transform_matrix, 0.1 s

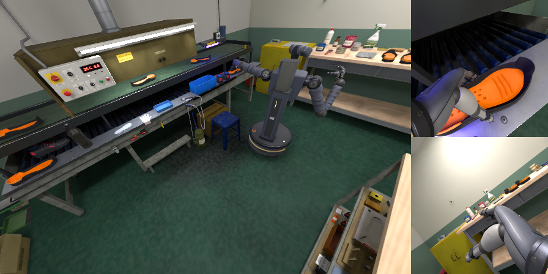R 475 -337 942, 68 74 -3, 69 -62 36, 96, tips 15 -12 123, 21 106 124, 4 106 125, -13 107 122, -28 104 102. L 479 823 785, 39 -18 -90, -36 -93 3, 94, tips 16 8 124, 21 -101 125, 4 -99 125, -12 -97 121, -28 -103 103. Base. Camera -1527 -251 1592, 52 50 -70, 61 -78 -10
right matrix: -0.250 0.693 0.676 0.475 0.265 -0.622 0.736 -0.337 0.931 0.363 -0.029 0.942; gripper: 0.096; thumb: 0.015 -0.012 0.123; index: 0.021 0.106 0.124; middle: 0.004 0.106 0.125; ring: -0.013 0.107 0.122; little: -0.028 0.104 0.102
left matrix: 0.848 -0.363 0.387 0.479 -0.315 -0.931 -0.183 0.823 0.427 0.033 -0.904 0.785; gripper: 0.094; thumb: 0.016 0.008 0.124; index: 0.021 -0.101 0.125; middle: 0.004 -0.099 0.125; ring: -0.012 -0.097 0.121; little: -0.028 -0.103 0.103
base: 0.000 0.000 0.000

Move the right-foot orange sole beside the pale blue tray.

right matrix: -0.250 0.693 0.676 0.475 0.265 -0.622 0.737 -0.337 0.931 0.363 -0.029 0.942
left matrix: 0.848 -0.362 0.388 0.479 -0.315 -0.932 -0.181 0.823 0.427 0.032 -0.904 0.785; gripper: 0.075; thumb: 0.015 -0.013 0.128; index: 0.021 -0.088 0.127; middle: 0.004 -0.091 0.125; ring: -0.012 -0.093 0.121
